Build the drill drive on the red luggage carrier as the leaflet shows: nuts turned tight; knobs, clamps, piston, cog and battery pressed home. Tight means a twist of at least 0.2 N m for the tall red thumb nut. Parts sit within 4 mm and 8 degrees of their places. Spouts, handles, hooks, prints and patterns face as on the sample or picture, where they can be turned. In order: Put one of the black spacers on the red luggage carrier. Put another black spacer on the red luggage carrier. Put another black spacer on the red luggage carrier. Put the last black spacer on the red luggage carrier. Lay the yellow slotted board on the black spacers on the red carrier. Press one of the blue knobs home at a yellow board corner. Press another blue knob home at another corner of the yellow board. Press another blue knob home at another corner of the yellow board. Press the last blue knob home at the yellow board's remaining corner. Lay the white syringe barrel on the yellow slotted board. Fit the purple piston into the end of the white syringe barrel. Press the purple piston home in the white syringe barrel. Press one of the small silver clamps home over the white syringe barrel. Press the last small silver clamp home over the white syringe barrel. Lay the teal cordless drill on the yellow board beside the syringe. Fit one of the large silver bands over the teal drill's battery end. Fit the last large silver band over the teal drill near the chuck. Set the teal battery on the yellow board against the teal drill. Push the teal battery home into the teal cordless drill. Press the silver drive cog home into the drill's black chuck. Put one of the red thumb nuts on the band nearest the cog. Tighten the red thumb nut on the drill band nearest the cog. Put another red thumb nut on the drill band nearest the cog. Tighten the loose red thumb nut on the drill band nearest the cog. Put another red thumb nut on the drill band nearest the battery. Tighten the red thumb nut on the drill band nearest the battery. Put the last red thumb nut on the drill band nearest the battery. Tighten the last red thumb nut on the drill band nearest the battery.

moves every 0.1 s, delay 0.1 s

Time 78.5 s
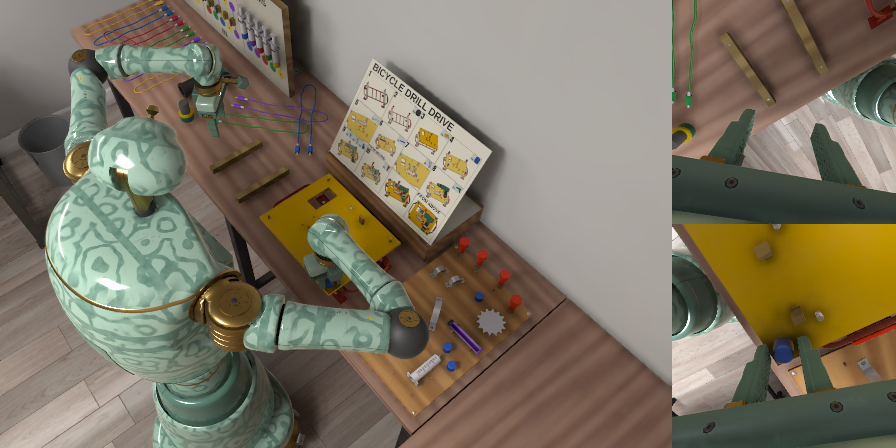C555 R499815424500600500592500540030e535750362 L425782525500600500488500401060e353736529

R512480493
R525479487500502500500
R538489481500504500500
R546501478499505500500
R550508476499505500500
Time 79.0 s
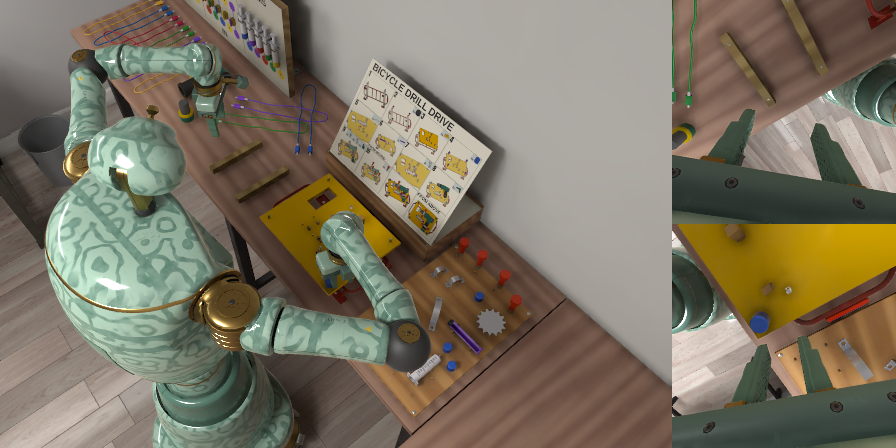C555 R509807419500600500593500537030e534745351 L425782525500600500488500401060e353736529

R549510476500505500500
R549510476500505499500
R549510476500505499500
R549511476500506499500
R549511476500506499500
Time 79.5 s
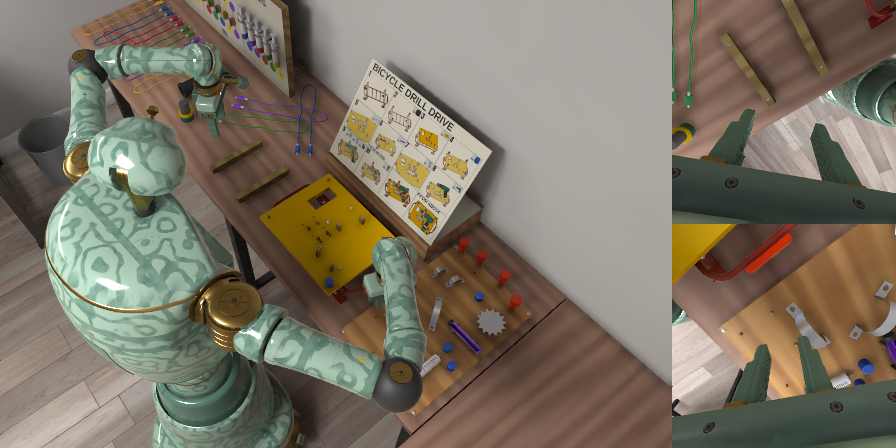C555 R536812407500600500596500529030e529746335 L425782525500600500488500401060e353736529

R549511477500505499500
R549510477500505499500
R546510478500505499500
R540509481500504499500
R529506487500503499500
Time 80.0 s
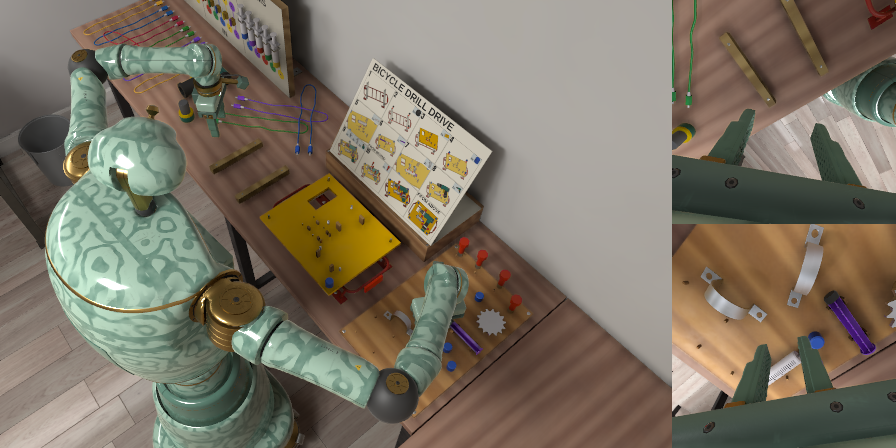C555 R560817395500600500598500520030e527747332 L425782525500600500488500401060e353736529

R519504492500502499500
R508501497
R502500500
hold
hold
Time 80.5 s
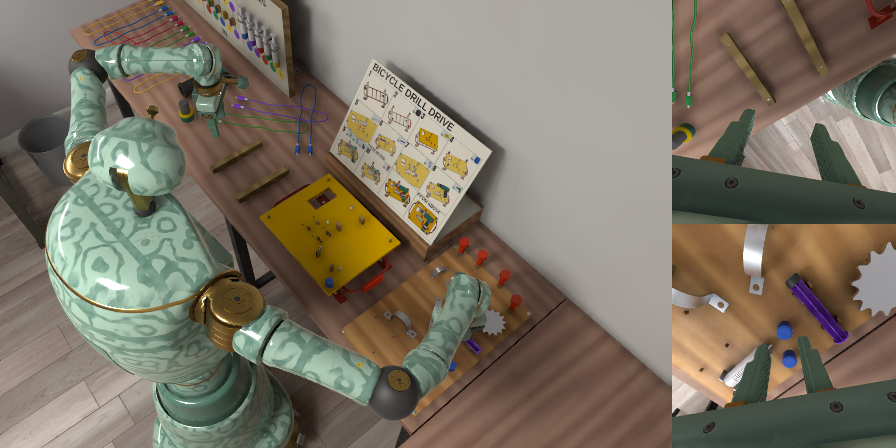C555 R571820389500600500599500516030e528748334 L425782525500600500488500401060e353736529

R500503500
R500508499
R500515499500501500500
R500521499
R500524499e502504506
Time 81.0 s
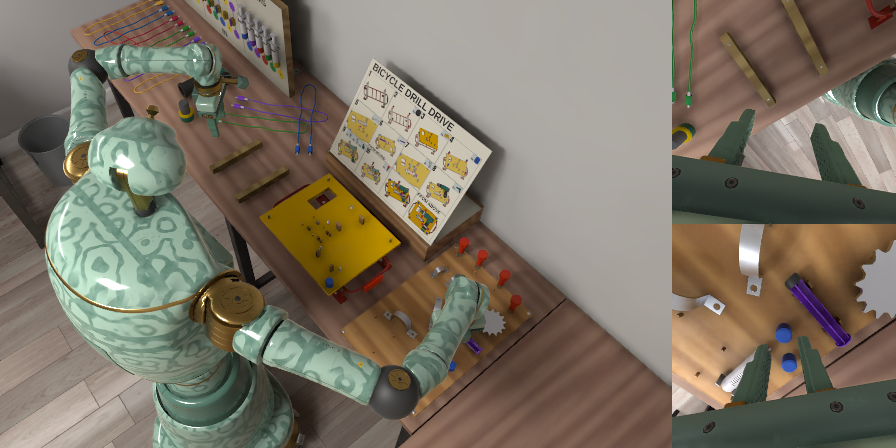C555 R571823389500600500599500515030e528749334 L425782525500600500488500401060e353736529

R500523499
R500516500
R499510499
R499504499
hold
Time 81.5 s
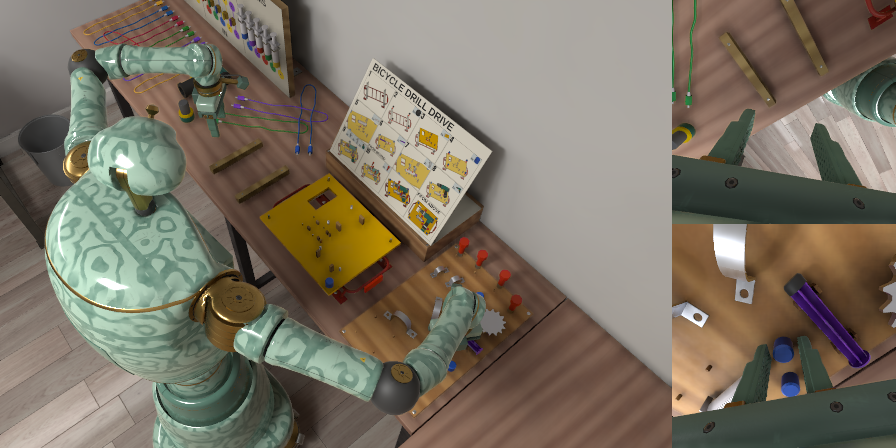C555 R571833389500600500599500515030e529752337 L425782525500600500488500401060e353736529

hold
R500500500500500500470
hold
hold
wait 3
R500493500
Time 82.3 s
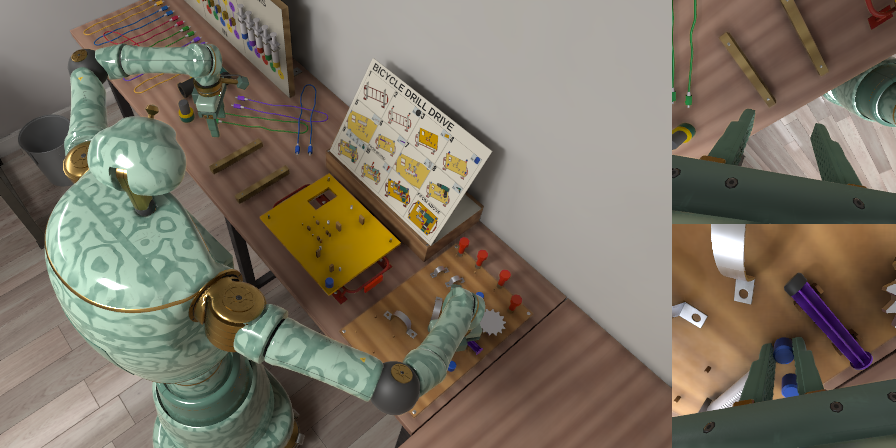C555 R571834389500600500599500515020e529752337 L425782525500600500488500401060e353736529

R499484501
R497472506
R493464513
R487465527500500501500
R481473538
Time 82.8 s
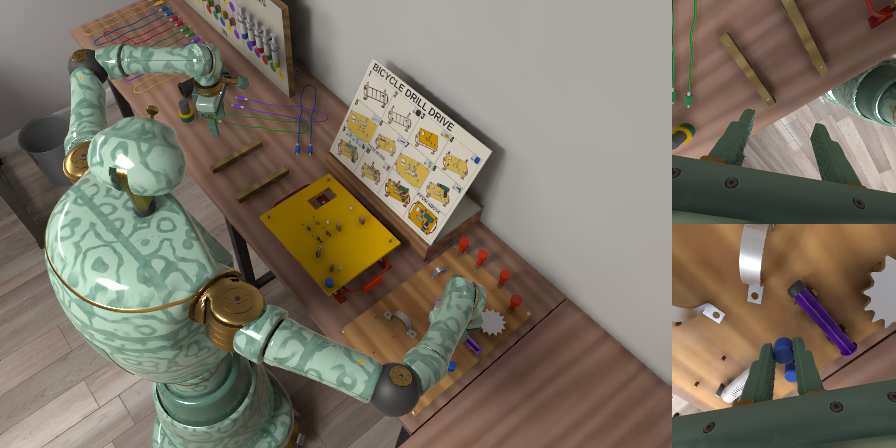C555 R570823392501600500599499515020e528749335 L425782525500600500488500401060e353736529

R478482546
R477489548
R476492549
R475492550e509496538
R476493549
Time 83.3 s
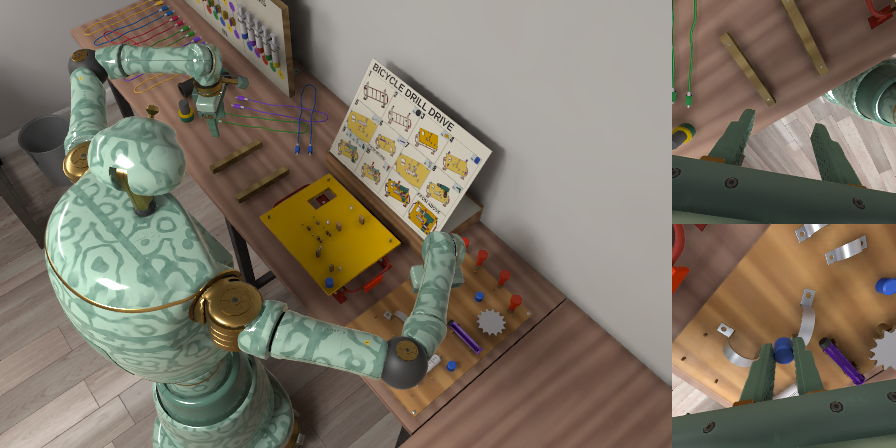C555 R559814416500600500599500515020e533748349 L425782525500600500488500401060e353736529

R476493549
R475493550
R476493549
R478494547
R480496540
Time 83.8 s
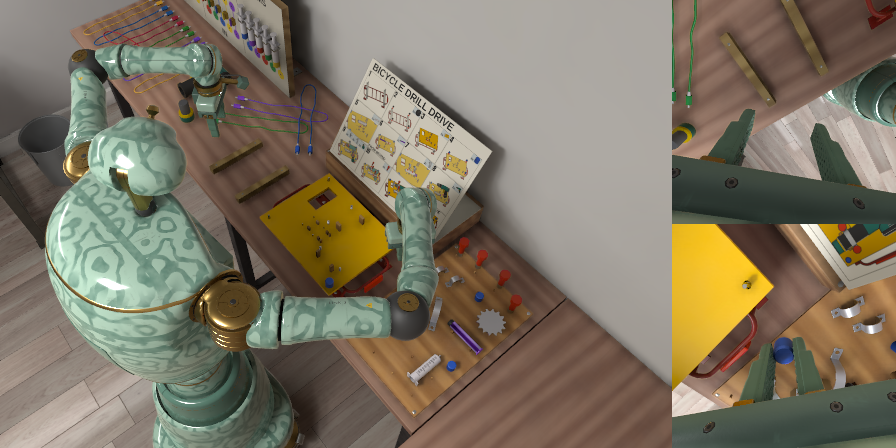C555 R546810443500600499599500515020e535746372 L425782525500600500488500401060e353736529

R485500528
R492504515
R497504506
hold
hold
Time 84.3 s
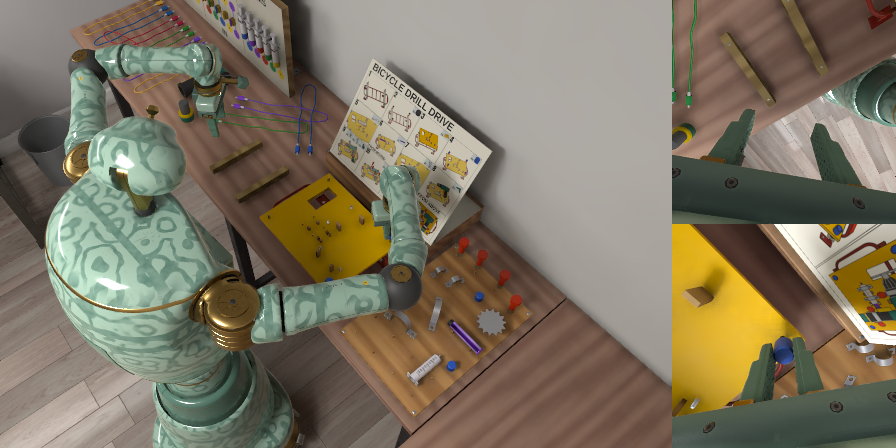C555 R539811456500600500599500515020e533747384 L425782525500600500488500401060e353736529

hold
R499501499
R499503499
R499504499
R499504499
R500504499
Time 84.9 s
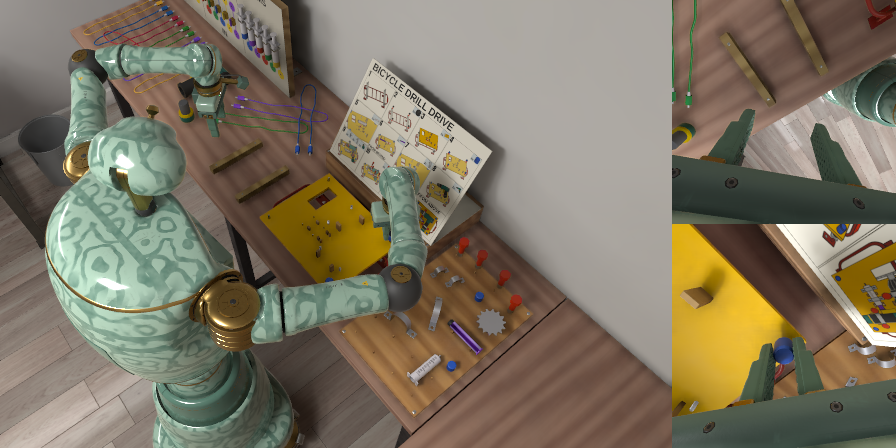C555 R539812456500600500599500515020e533747384 L425782525500600500488500401060e353736529

R500505499
R500505500
R500505500
R499505500
R500505500500500499500
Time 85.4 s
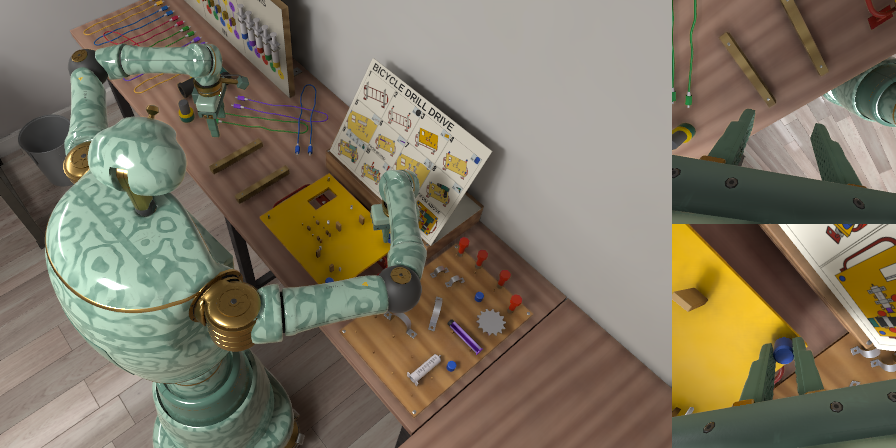C555 R539815456500600500599500515020e533749384 L425782525500600500488500401060e353736529

hold
R500505499
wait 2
R500506499
R500508499
R500510499
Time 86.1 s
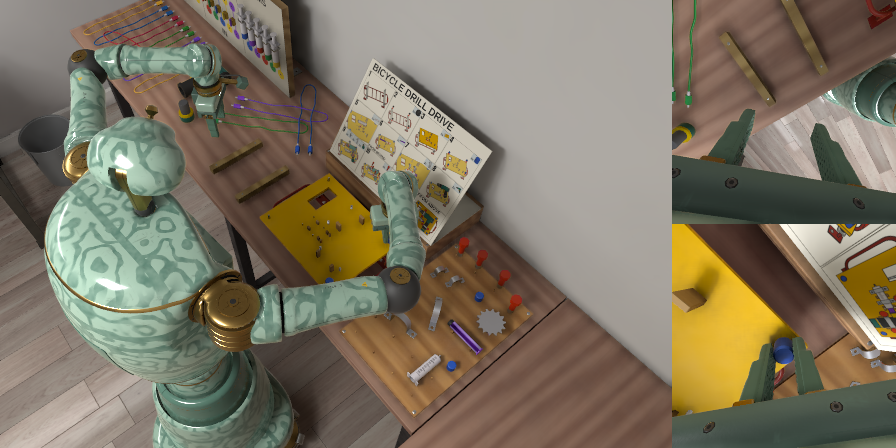C555 R539815456501600500599499515020e533749384 L425782525500600500488500401060e353736529

R500512499
hold
R500511500
hold
hold
R500504500
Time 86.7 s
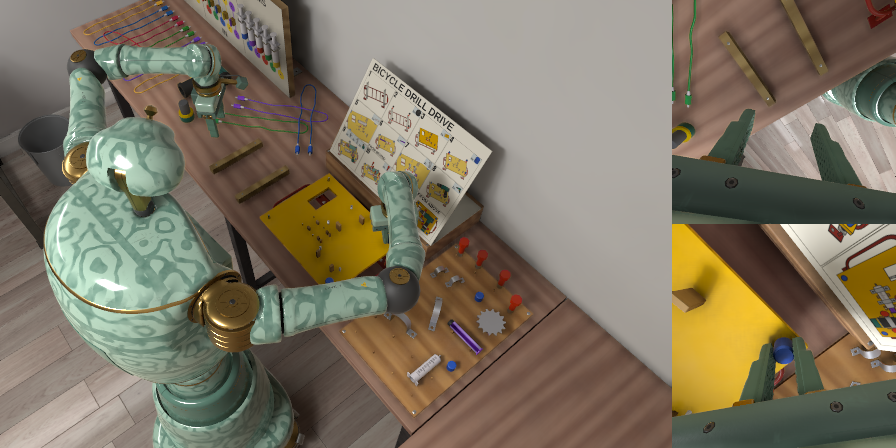C555 R539815456501600500599499515020e533749385 L425782524500600500488500401060e353736529

R500499500
R500497500
hold
hold
hold
R500498500500499501510
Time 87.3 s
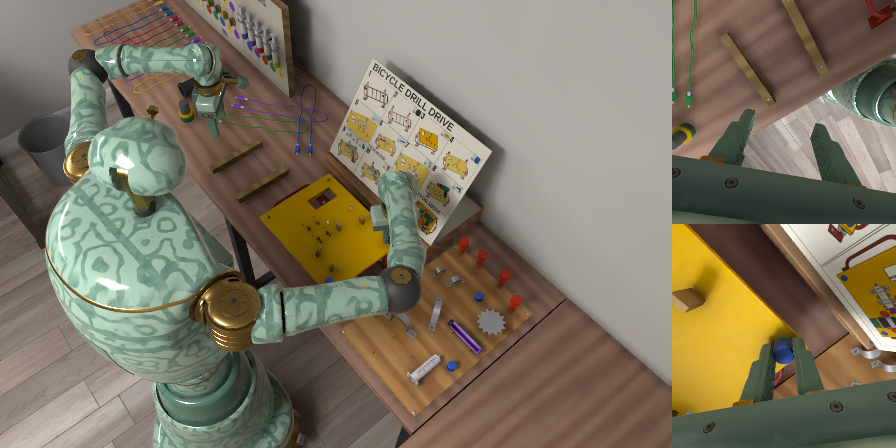C555 R539815456501600500599499515020e533749384 L425782525500600500488500401060e353736529

R499499500
R499499499500500500500
hold
hold
R500500500
hold
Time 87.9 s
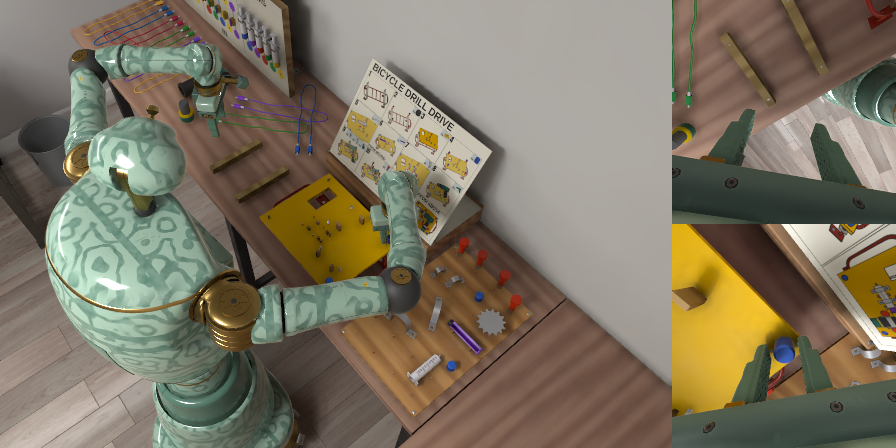C555 R539815456501600500599499515030e533749384 L425782525500600500488500401060e353736529

hold
R500493496
R501487490
R504487474
R506493457
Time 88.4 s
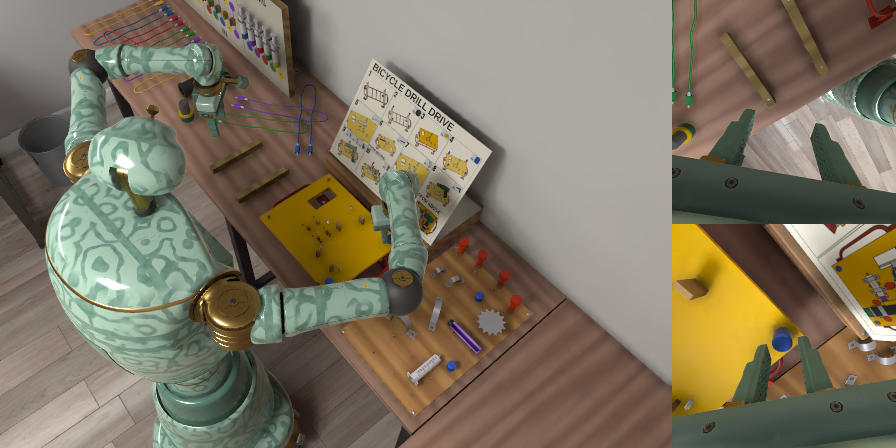C555 R539812453501600500599499515030e534747382 L425782525500600500488500401060e353736529

R507499447
R508504444
R508506445
R510507445
R513507445
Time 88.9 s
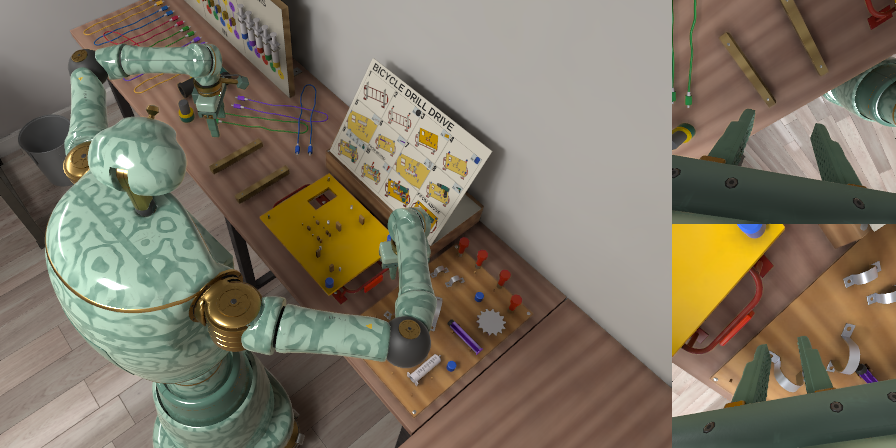C555 R543812425501600500599499515030e534747356 L425782525500600500488500401060e353736529

R517507447
R522507451
R528507452
R531507455
R534507456
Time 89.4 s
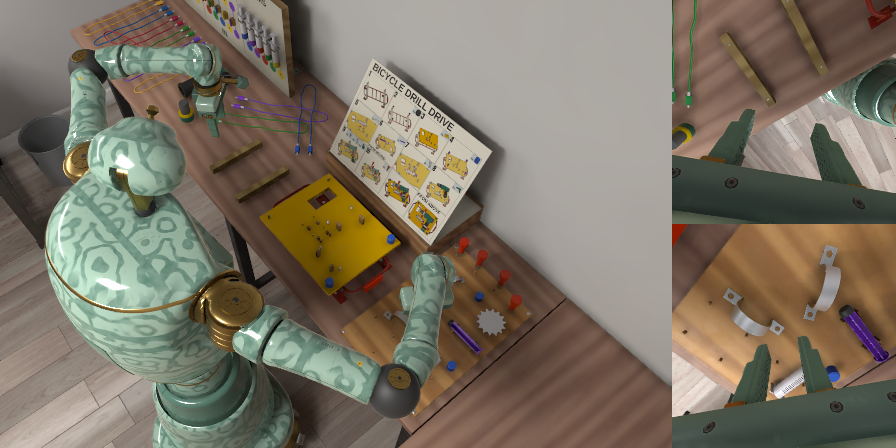C555 R555816398500600500599500515030e528747334 L425782525500600500488500401060e353736529

R534506459
R532506462
R524505471
R515503482
R508501492
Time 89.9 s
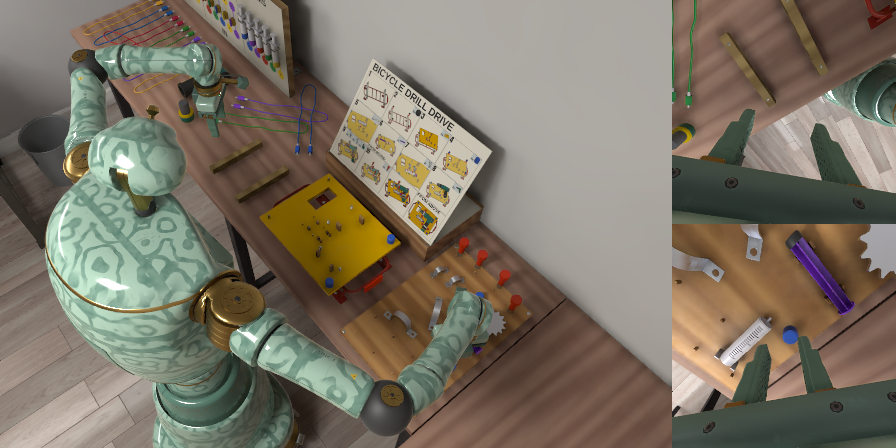C555 R571820379500600500599500515030e524747327 L425782525500600500488500401060e353736529

hold
R500499500
hold
R499500500
R499503500
R500507500
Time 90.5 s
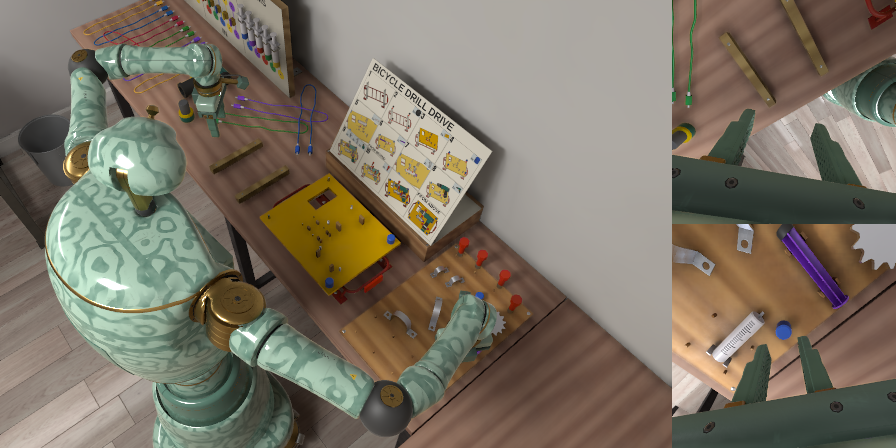C555 R572820378500600500599500515030e524747326 L425782525500600500488500401060e353736529

R500514499
R499521499e503502505
R499524500
R500522500
R500517499
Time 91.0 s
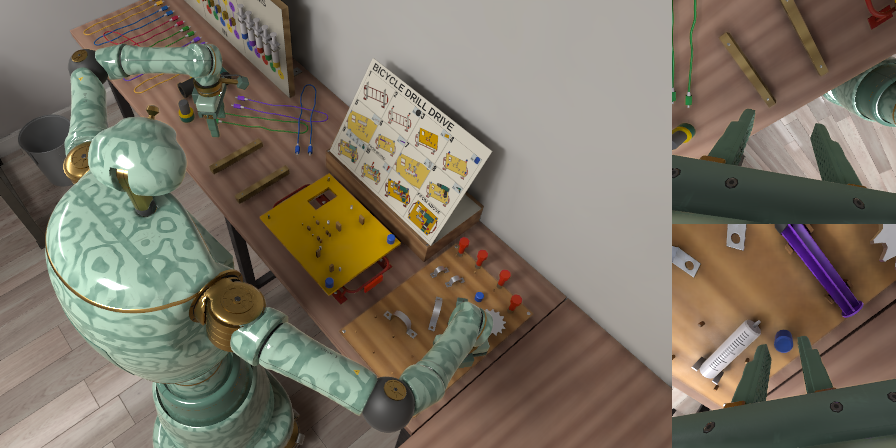C555 R572830378500600500599500515030e525748329 L425782525500600500488500401060e353736529

R500510500
hold
hold
hold
R500500499500500500470
hold
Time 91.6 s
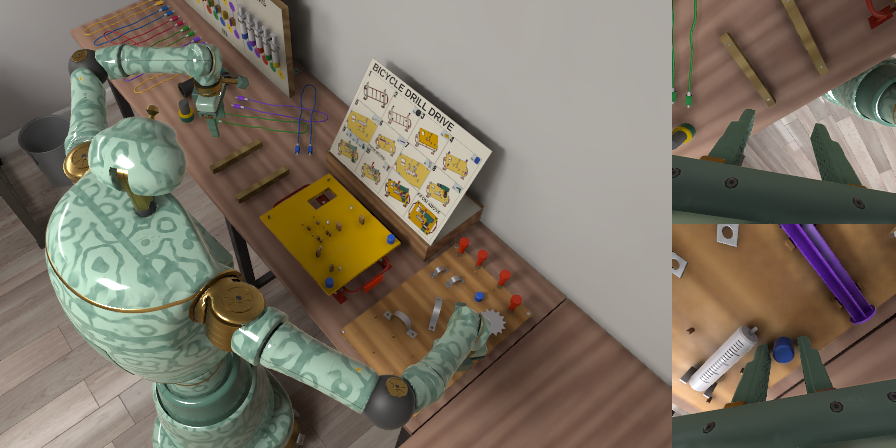C555 R572834378500600500599500515030e526750330 L425782525500600500488500401060e353736529

hold
hold
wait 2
R499493500
R499486501
R496474504
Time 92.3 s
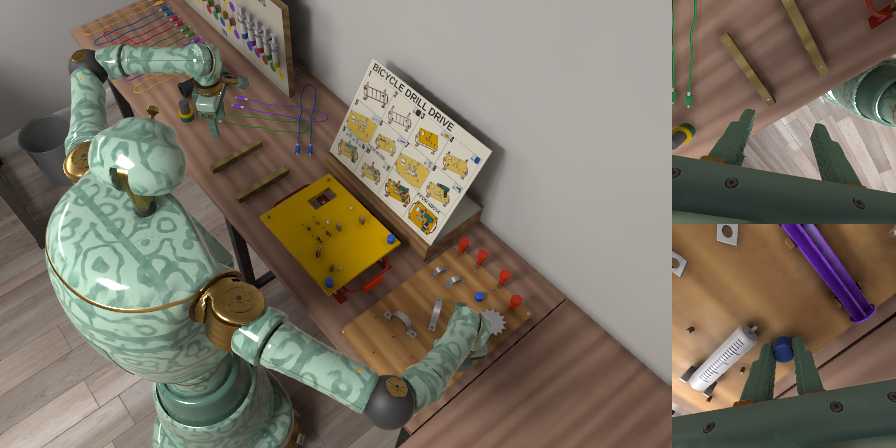C555 R572833377500600500599500515020e526749330 L425782525500600500488500401060e353736529

R492466510
R483466522
R475472534
R470483541
R468490544
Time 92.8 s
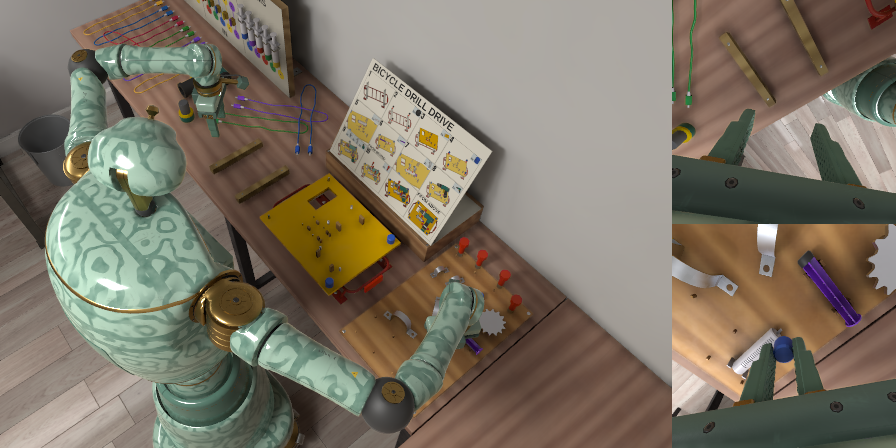C555 R567819384501600500599499515020e525746328 L425782525500600500488500401060e353736529

R467494544
R467494544e511499525
R467495544e512496531
R467495545e511498532
R467494544
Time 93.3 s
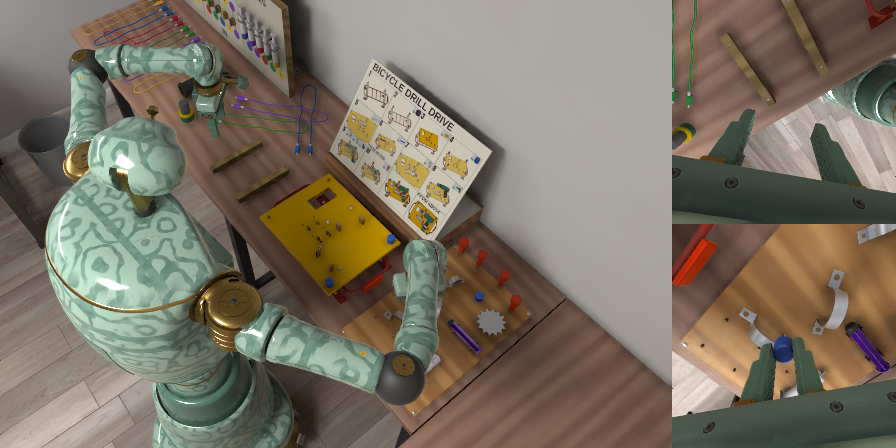C555 R548814410501600499599499515020e531746341 L425782525500600500488500401060e353736529

R466494544
R465494542
R462495540
R459495536
R456494533
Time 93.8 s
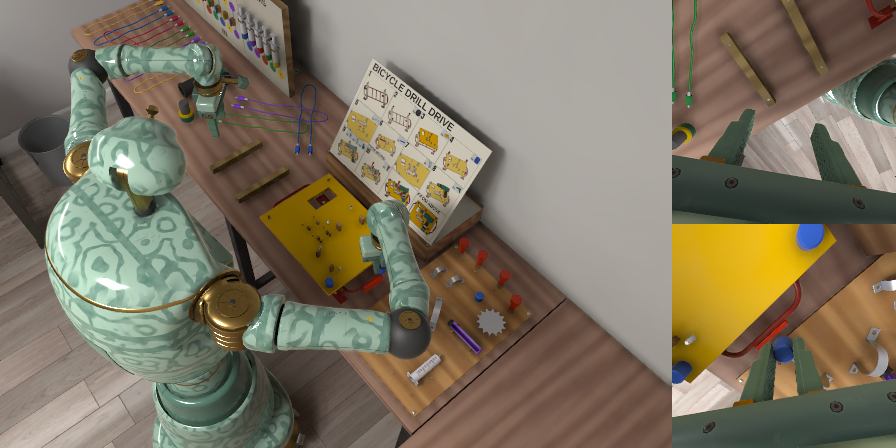C555 R530811434501600499599499515020e535745362 L425782525500600500488500401060e353736529

R455494530
R453494527
R452495526
R451495526
R451495525
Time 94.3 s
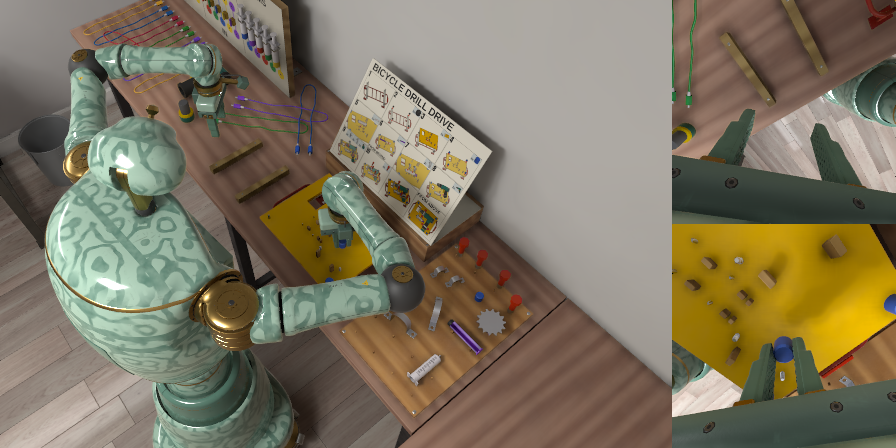C555 R505808450501600500599499515020e533743384 L425782525500600500488500401060e353736529

R451495525
R452494525
R451494526
R451496526
R452498525
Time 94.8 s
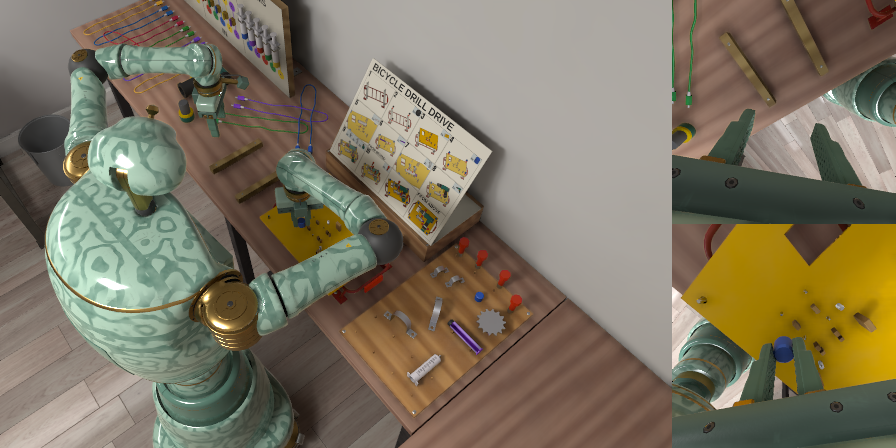C555 R478805464501600499599499515020e523739409 L425782525500600500488500401060e353736529

R457504522
R465510518
R479514511
R492513504
R499508500
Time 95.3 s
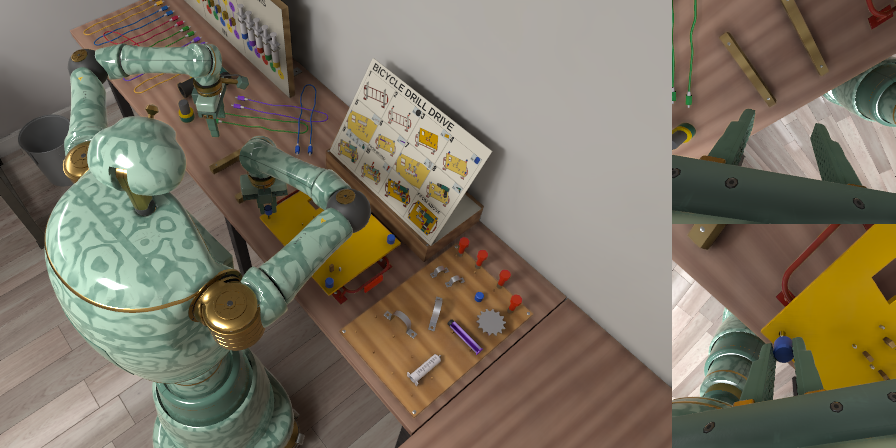C555 R458809475501600499599499515020e509740425 L425782525500600500488500401060e353736529

hold
hold
hold
R501500499
R501502499
R501504499
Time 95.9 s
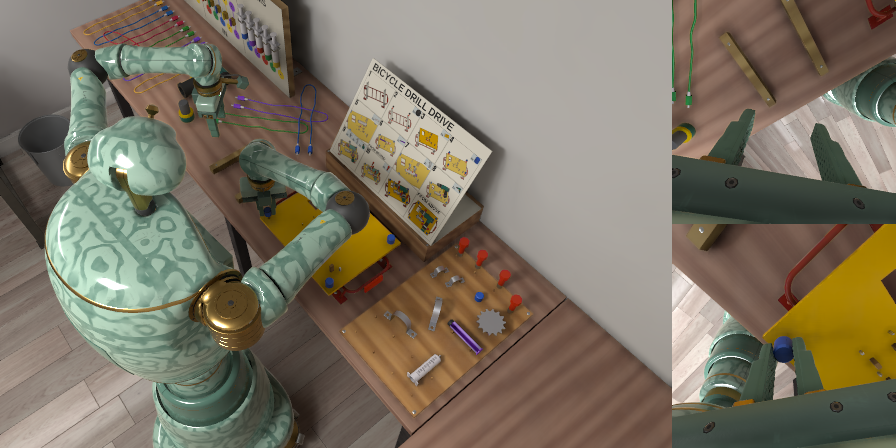C555 R458811475500600500599500515020e509742425 L425782525500600500488500401060e353736529

R501504500
R500504500
R500505500
R500505500
R500505499
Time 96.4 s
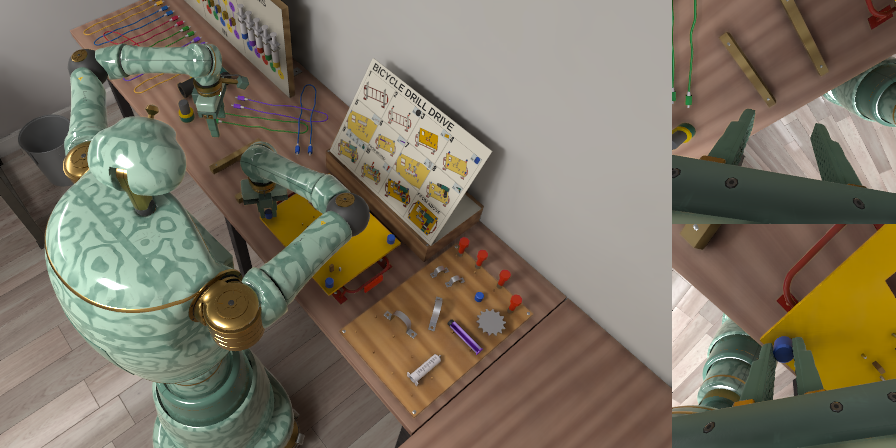C555 R458813475500600500599500515020e509744425 L425782525500600500488500401060e353736529

R500505499
R500506500
R500506500
hold
R500500500
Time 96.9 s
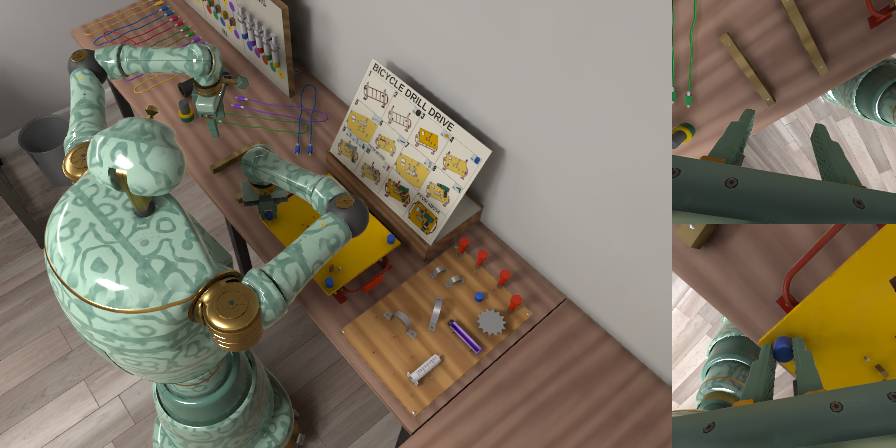C555 R458815475500600500599499515020e509745425 L425782525500600500488500401060e353736529

hold
hold
hold
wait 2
R500503500
R500506500
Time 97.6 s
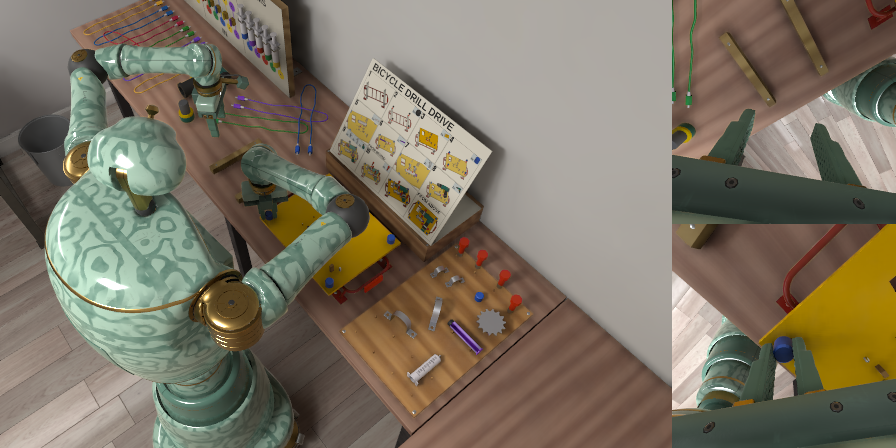C555 R458815475500600500599500515020e509745425 L425782525500600500488500401060e353736529

R500509499
R500511499
hold
R500511500
hold
hold
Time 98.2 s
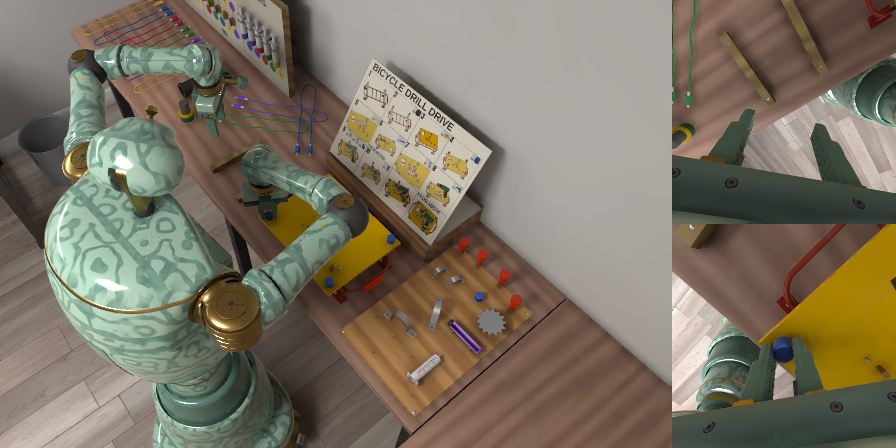C555 R458815475501600500599499515020e509745425 L425782524500600500488500401060e353736529

R500504500
R500499500
R500498500
hold
hold
hold
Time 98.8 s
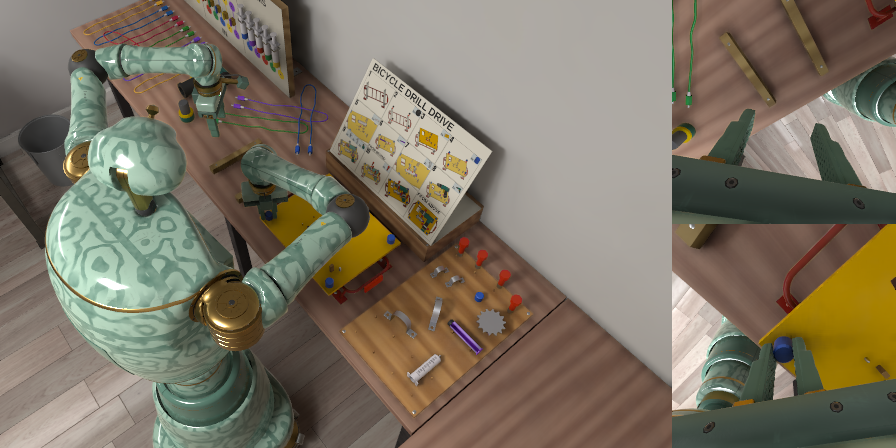C555 R458815475500600500599500515020e509745425 L425782525500600500488500401060e353736529

R500499500500500500510
R500500499
hold
hold
hold
hold
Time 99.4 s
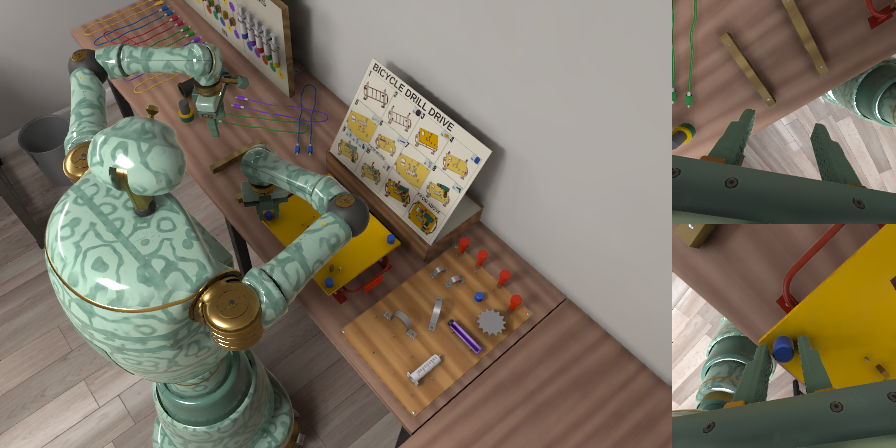C555 R458815475501600500599499515030e509745425 L425782525500600500488500401060e353736529

hold
R500494500
R501488499
R509480496500501500500
R519476492500502500500
R533482486501505499500
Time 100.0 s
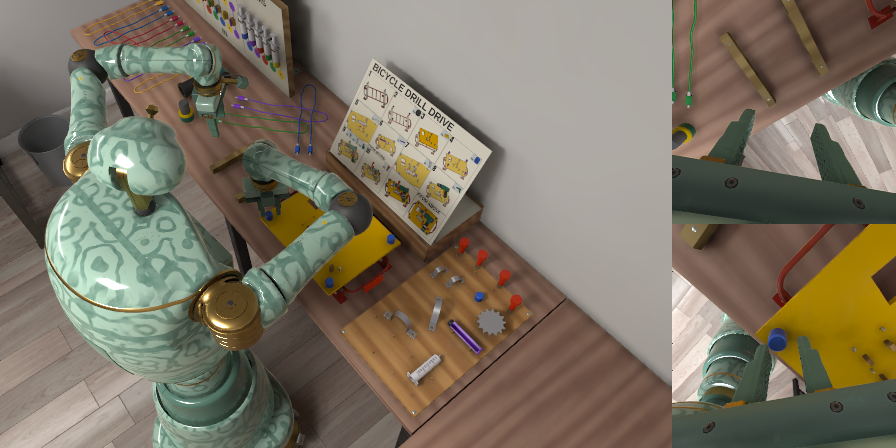C555 R461809474501600500599499514030e511741424 L425782525500600500488500401060e353736529

R545491481502508499500
R550498479502509499500
R551503479502508498500
R551504479502508498500
R550504479502509498500e521507457
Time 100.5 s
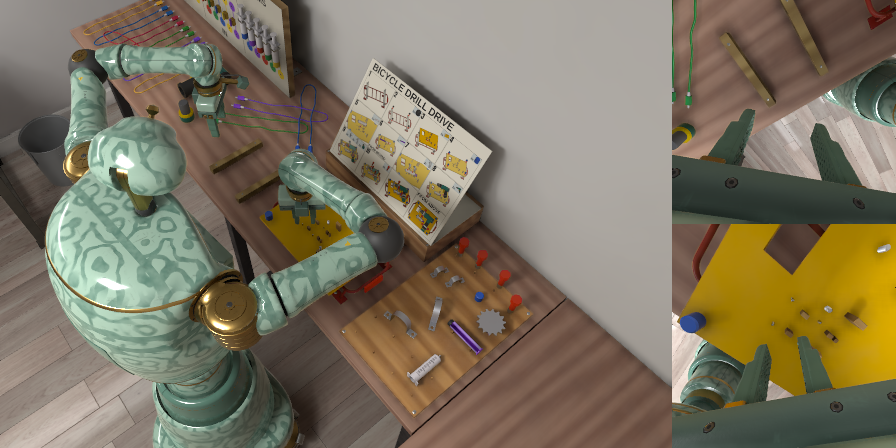C555 R486806464503600504600497500030e525737406 L425782525500600500488500401060e353736529

R551504478503509498500
R551504479503509499500
R551504480502509499500
R551504480502509498500
R550504479503508498500
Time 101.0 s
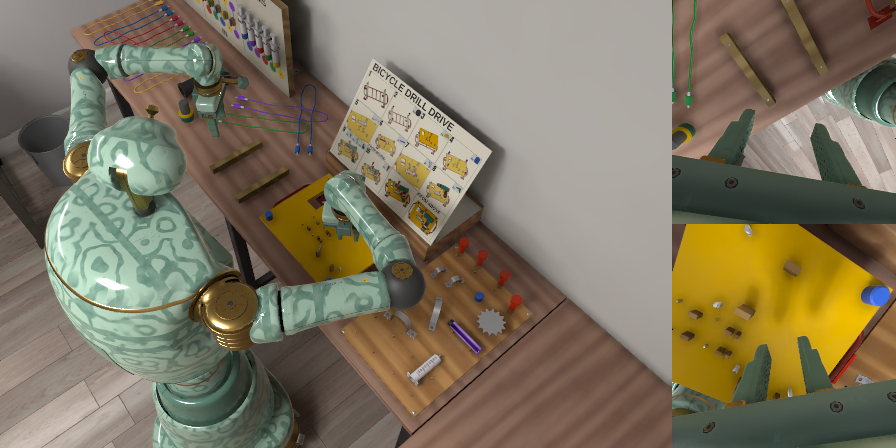C555 R514808452506599508598495483030e534741382 L425782525500600500488500401060e353736529

R551504479503508499500
R552504479503509499500
R550504479503509499500
R551504479503509499500
R551504479503509499500
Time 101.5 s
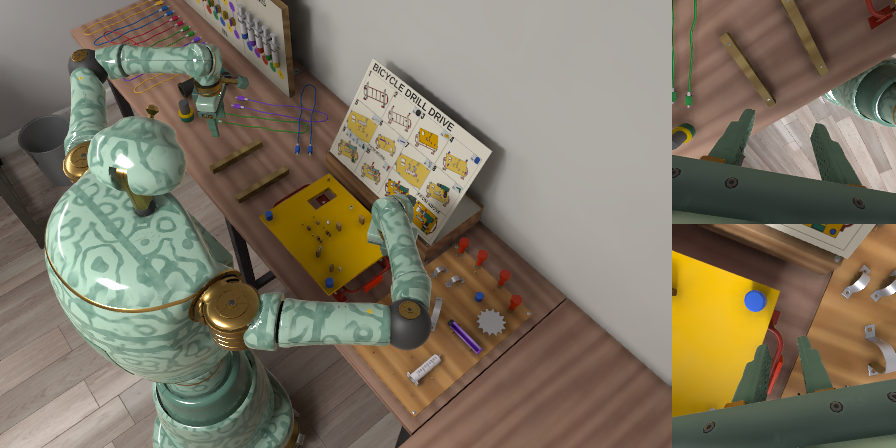C555 R542811441509599513594496467030e535744364 L425782525500600500488500401060e353736529

R551503480504509499500
R551503479504508499500
R551503479503508499500
R550504480503509499500
R551505480504509499500
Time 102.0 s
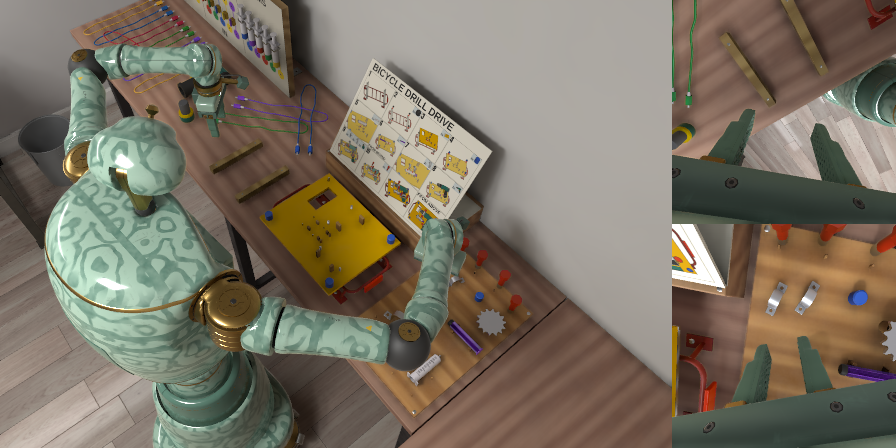C555 R569813430512598517588497452030e534746355 L425782525500600500488500401060e353736529

R550505480504508499500
R544507482503507499500
R535510486502506499500
R521512493
R509511497
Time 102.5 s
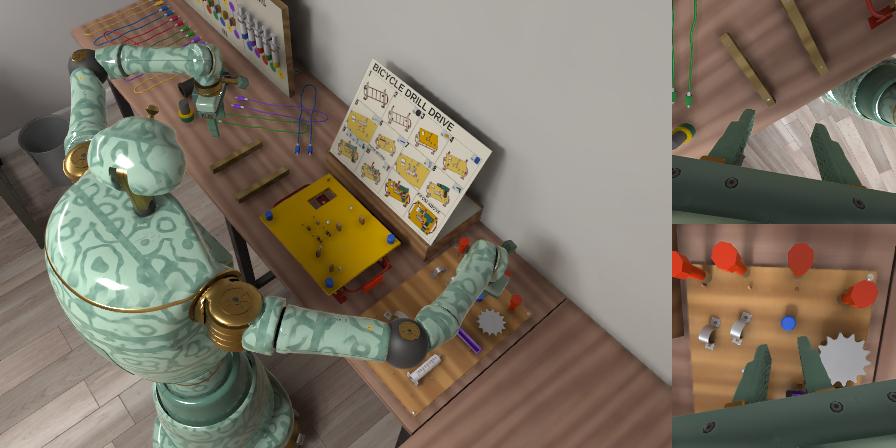C555 R592817420515597520581500441030e534750357 L425782525500600500488500401060e353736529

R501506501
hold
R499500500
hold
R500500500
R500503501
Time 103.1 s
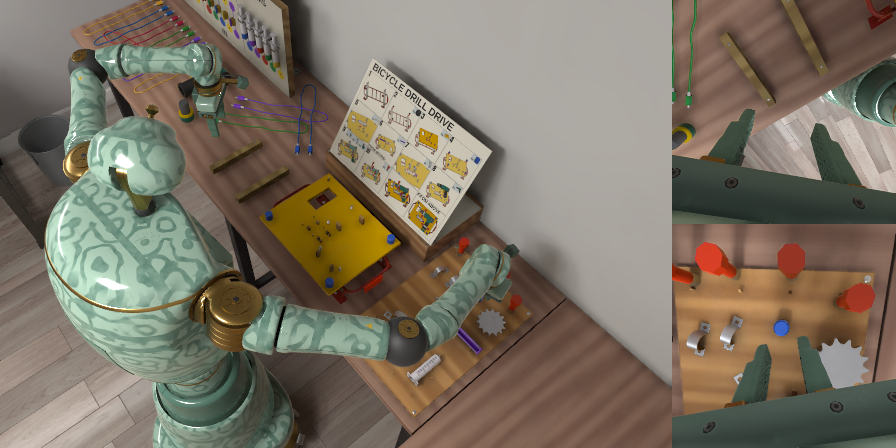C555 R593820420515597520581500441030e534752359 L425782525500600500488500401060e353736529

R501507502501501500500e501500504
R502514505
R503520506
R503524506
R503523506500500499500
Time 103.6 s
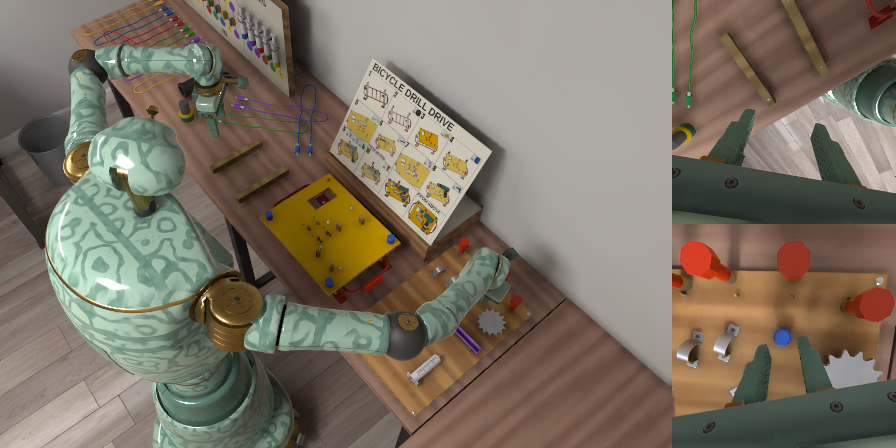C555 R594827422515597521580500441030e534754363 L425782525500600500488500401060e353736529

R503517504
R502510502
R501504501
hold
hold
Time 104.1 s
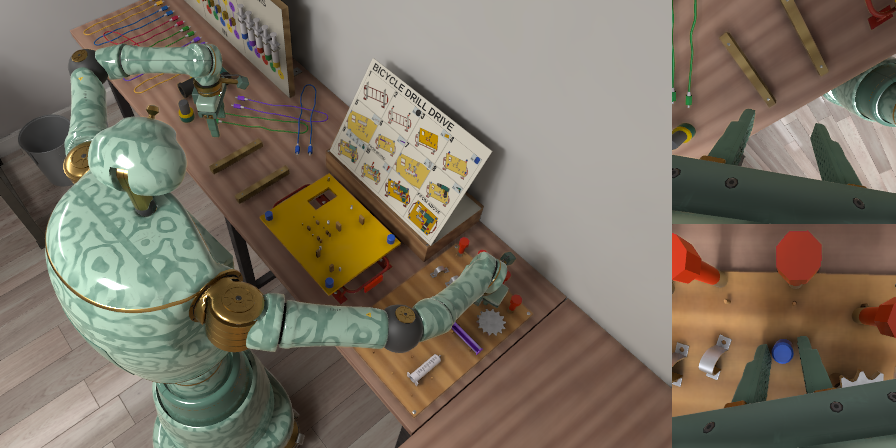C555 R596834424516596521580500441030e533759368 L425782525500600500488500401060e353736529

R499500500500500500470
hold
hold
hold
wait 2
R500491499
